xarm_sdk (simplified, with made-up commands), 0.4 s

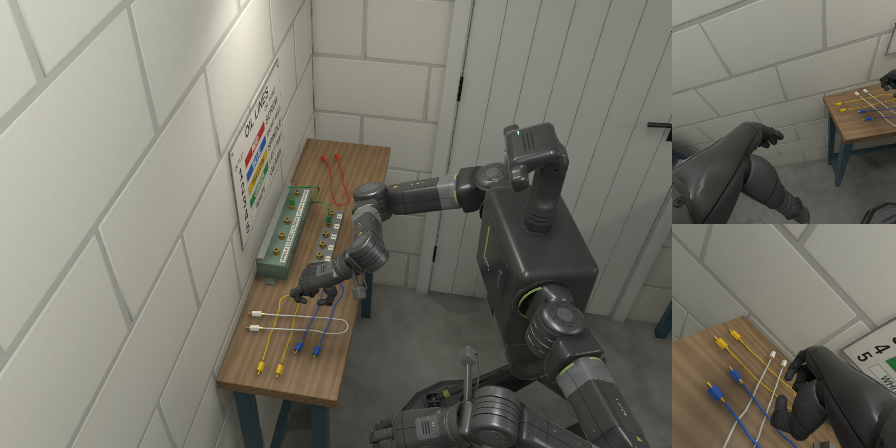R 502 -33 98, 15 -6 -99, 98 -9 16, 12, tips 17 28 106, 17 66 108, 7 43 74, -10 40 66, -21 39 60. L 347 402 256, 0 -34 -94, -100 0 0, 96, tips 15 12 123, 21 -106 124, 4 -106 125, -13 -107 122, -28 -104 102. Base. Camera 522 955 1296, -6 -73 -69, -100 8 0
right.set_servo_cartesian([502.0, -32.5, 97.6, 171.0, 2.3, 84.3])
right.set_gripper_position(102)
right.move_thumb(17.0, 28.2, 106.4)
right.move_index(17.4, 66.1, 107.5)
right.move_middle(6.6, 43.3, 74.4)
right.move_ring(-9.7, 40.1, 65.8)
right.move_little(-20.9, 39.4, 59.6)
left.set_servo_cartesian([347.3, 402.5, 256.3, 180.0, -20.2, -90.1])
left.set_gripper_position(850)
left.move_thumb(15.1, 12.0, 123.1)
left.move_index(21.1, -105.7, 124.2)
left.move_middle(4.0, -106.2, 125.3)
left.move_ring(-12.5, -106.9, 121.5)
left.move_little(-28.1, -104.4, 102.2)
base.move(0.0, 0.0, 0.0)

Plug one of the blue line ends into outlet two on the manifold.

right.set_servo_cartesian([489.5, 12.7, 66.1, 180.7, -20.9, 71.2])
right.set_gripper_position(100)
right.move_thumb(17.0, 28.3, 106.4)
right.move_index(17.7, 66.3, 107.6)
right.move_middle(6.6, 43.4, 74.1)
right.move_ring(-9.8, 40.0, 65.2)
right.move_little(-21.4, 39.4, 59.2)
left.set_servo_cartesian([347.2, 402.5, 256.2, 180.0, -20.1, -90.1])
base.move(0.0, -0.1, 0.0)
